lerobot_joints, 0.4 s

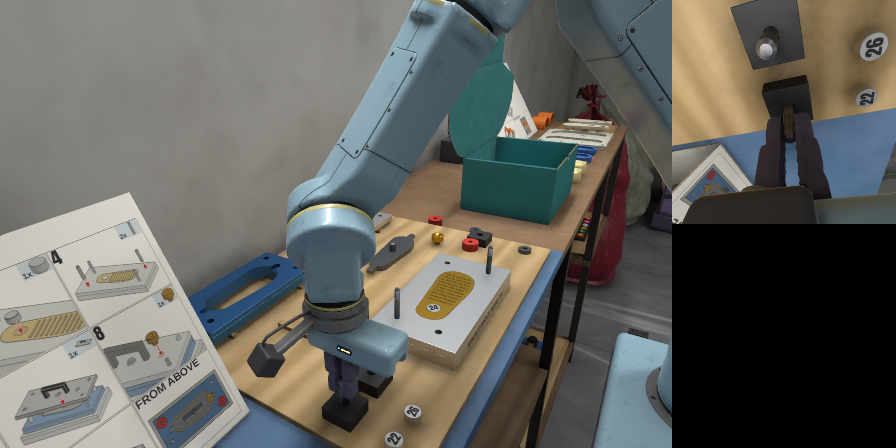R joints -22 32 15 116 -24 39 127, 436 247 59, 0 0 -100, -100 1 1, 9. Torso joints 515. Camera 194 570 432, 54 -74 -40, -82 -57 -5
{"j1.pos": -21.6, "j2.pos": 32.0, "j3.pos": 15.1, "j4.pos": 116.1, "j5.pos": -24.0, "j6.pos": 39.2, "j7.pos": 126.6, "grip.pos": 12, "t1.pos": 514.7}

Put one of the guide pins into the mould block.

{"j1.pos": -17.1, "j2.pos": 26.0, "j3.pos": 18.4, "j4.pos": 116.9, "j5.pos": -24.2, "j6.pos": 45.4, "j7.pos": 122.1, "grip.pos": 0, "t1.pos": 515.3}
